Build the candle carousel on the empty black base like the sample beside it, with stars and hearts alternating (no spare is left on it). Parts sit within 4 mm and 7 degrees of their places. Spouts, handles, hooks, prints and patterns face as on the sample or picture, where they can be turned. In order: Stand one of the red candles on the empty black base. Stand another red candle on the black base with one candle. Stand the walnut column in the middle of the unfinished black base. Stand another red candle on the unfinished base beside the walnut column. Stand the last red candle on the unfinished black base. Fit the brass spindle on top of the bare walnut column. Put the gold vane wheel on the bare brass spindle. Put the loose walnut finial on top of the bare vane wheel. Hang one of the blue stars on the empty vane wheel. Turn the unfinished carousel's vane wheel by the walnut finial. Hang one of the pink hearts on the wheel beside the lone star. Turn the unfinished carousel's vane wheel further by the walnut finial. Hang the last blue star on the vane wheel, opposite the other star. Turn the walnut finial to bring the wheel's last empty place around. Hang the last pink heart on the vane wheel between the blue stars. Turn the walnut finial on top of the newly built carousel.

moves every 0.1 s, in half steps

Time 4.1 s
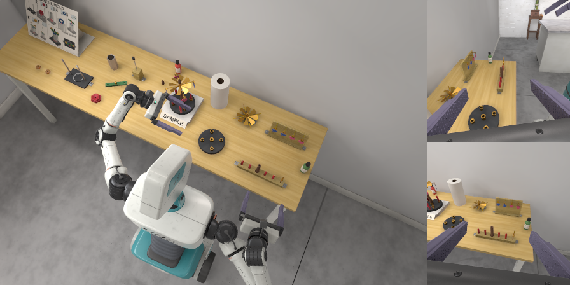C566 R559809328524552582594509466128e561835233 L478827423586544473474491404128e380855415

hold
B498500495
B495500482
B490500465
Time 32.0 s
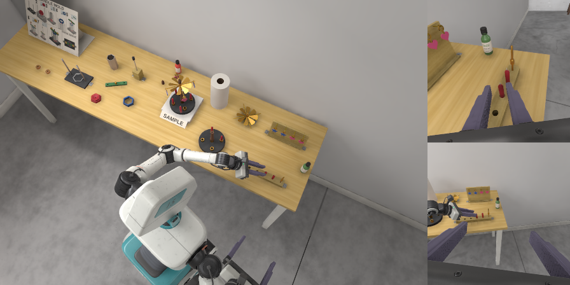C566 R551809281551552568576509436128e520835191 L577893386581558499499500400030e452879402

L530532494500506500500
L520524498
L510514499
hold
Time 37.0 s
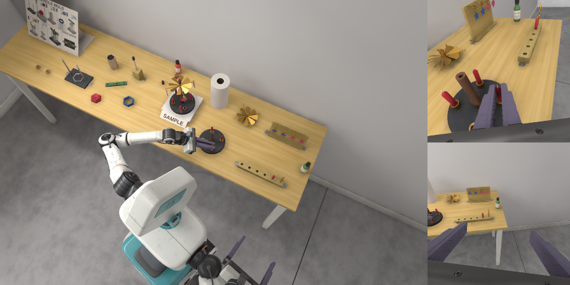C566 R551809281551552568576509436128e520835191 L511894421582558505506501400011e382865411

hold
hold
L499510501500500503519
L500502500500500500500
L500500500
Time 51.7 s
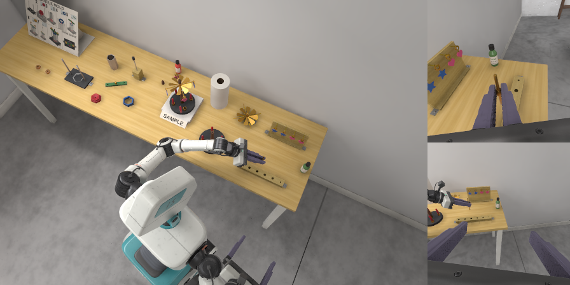C566 R551810281551552568576510436128e520835191 L571874395582556496495500400011e452871409

L417476557501486501500
L417476557500486503500
L417476557499486501500
L417478557500486500500
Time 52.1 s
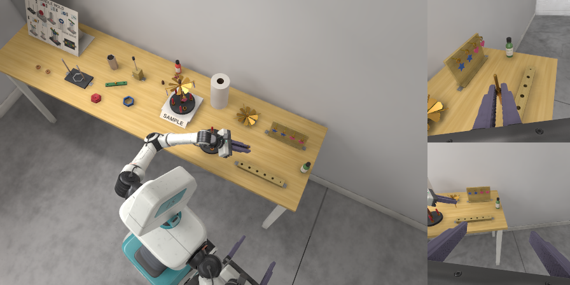C566 R551809281551552568576510436128e520835191 L552869408582557505506500400011e437871415

L415480559500486500500
L414482557499486501500
L414484557499486501500
L415484559500486500500
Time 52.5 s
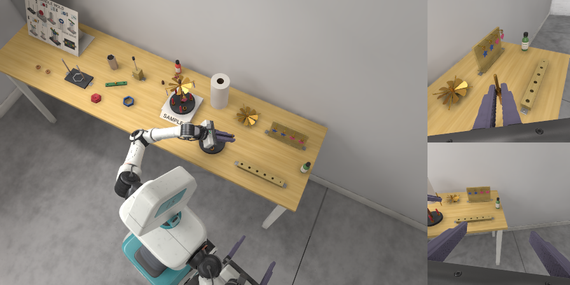C566 R551809281551552568576510436128e520835191 L533864421581557514517500401011e419869419

L415484559501486501500
L417488557500486503500
L421496553499488501500
L440506541500490500500
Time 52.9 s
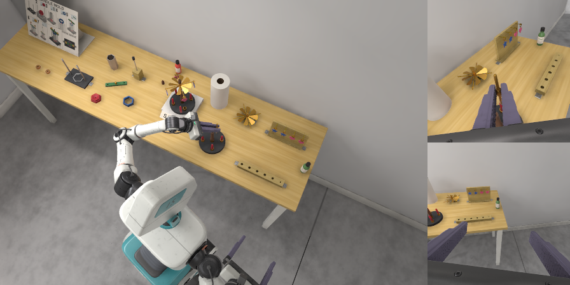C566 R551809281551552568576509436128e520835191 L515863433579557522527500404011e400865418

L463512527500492500500
L483510514
hold
hold
hold
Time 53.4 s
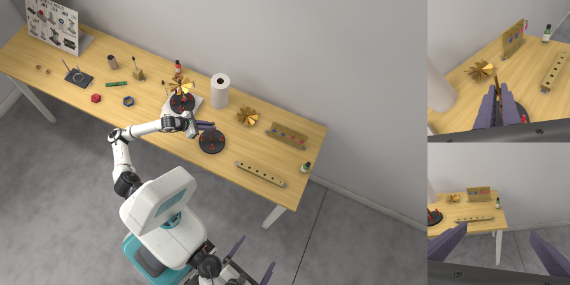C566 R551809281551552568576509436128e520835191 L512864435578557524529500404011e394864417

L500510500
L500520500
L500526500
L500526500
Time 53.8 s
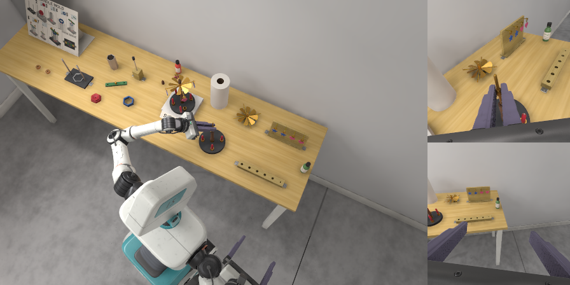C566 R551809281551552568576509436128e520835191 L512868435578557523529500404011e393865416

L500526500501500499500
L499532499
L499538499496500504500
L497544500494500508500
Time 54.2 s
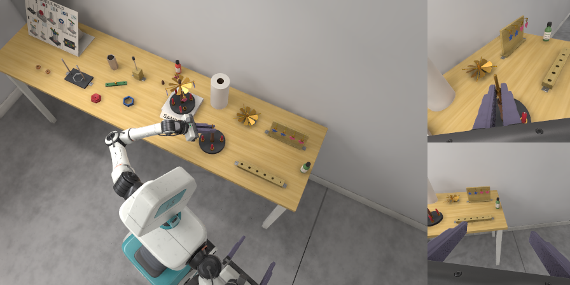C566 R550809281551552568576509436128e520835191 L512871435580555524529500404011e390866414

L499536499
L499526499
hold
hold
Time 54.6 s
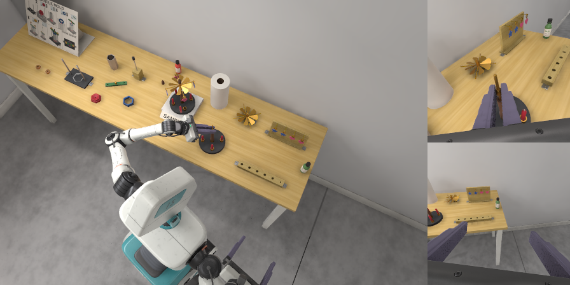C566 R551810281551552568576509436128e520835191 L511873435579556524529499404011e390867414

L500510500499500501521
L500502500500500500500
L501500501
hold
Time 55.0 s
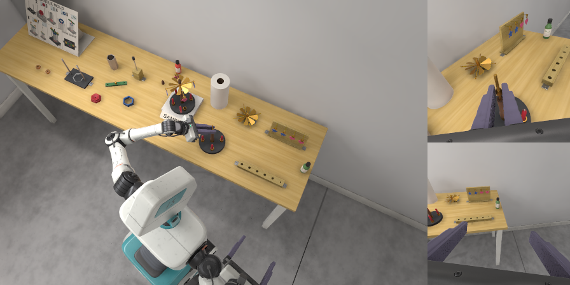C566 R551809281551552568576509436128e520835191 L511873435579556524529499404025e390867414

L500500500
hold
hold
hold
L485480495
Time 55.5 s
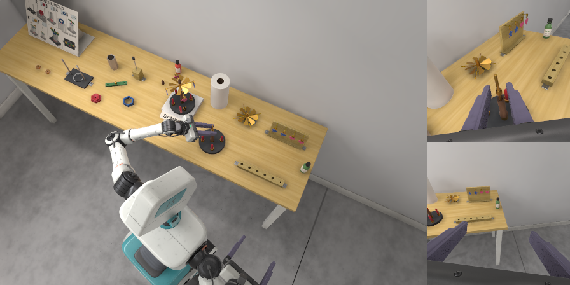C566 R551809281551552568576509436128e520835191 L511873435579556523529499404032e390867414

L469458491500500500503
L472438491
L489422497
L513410507500502500500
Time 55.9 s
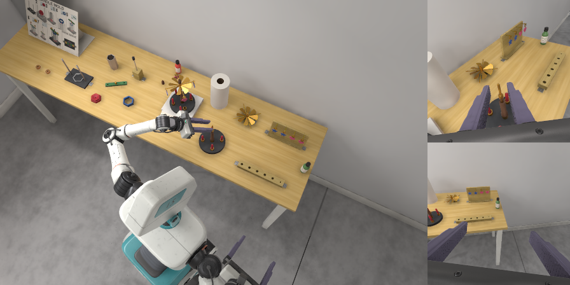C566 R551809281551552568576509436128e520835191 L507857434579556524529500404035e388860416

L536410515
L559422527
L573440539
L582472549
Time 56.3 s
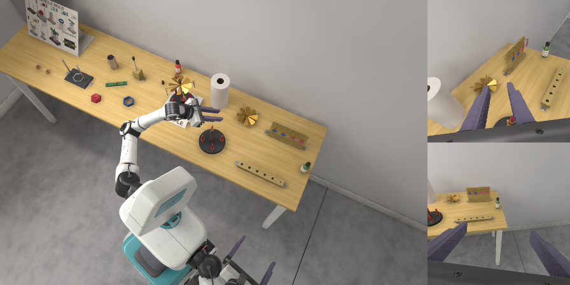C566 R551809281551552568576509436128e520835191 L520842441579557523528499404035e409855424

L585502554
L581530556501500499500
L572552556
L564570555501500499500
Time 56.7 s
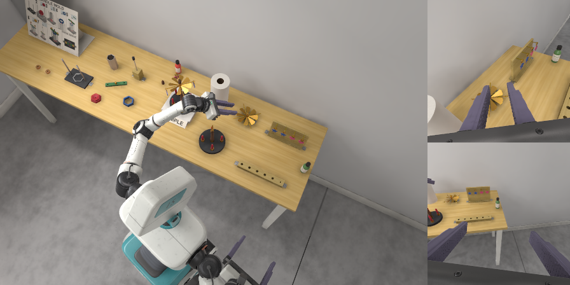C566 R551809281551552568576509436128e520835191 L538849453579557522527499404035e425855424

L557580551
L550586549501500499500
L546590545
L541594543
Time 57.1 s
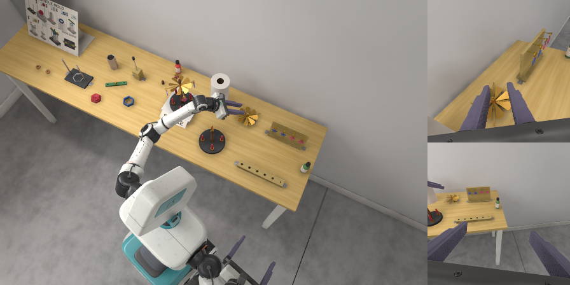C566 R551809281551552568576509436128e520835191 L549868463579557521526499403035e432860421

L537598542
L532600539501500499500
L530598535
L528586529
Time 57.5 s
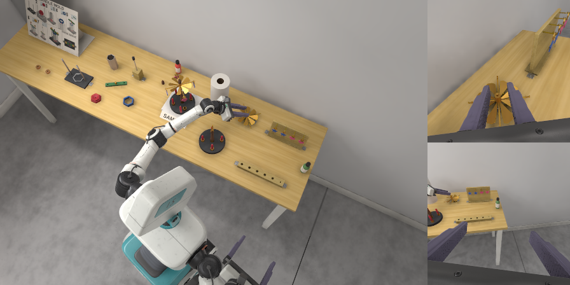C566 R551809281551552568576509436128e520835191 L557888470580557521525500403035e440865417

L525570520
L520552512
L515534507
L507518504
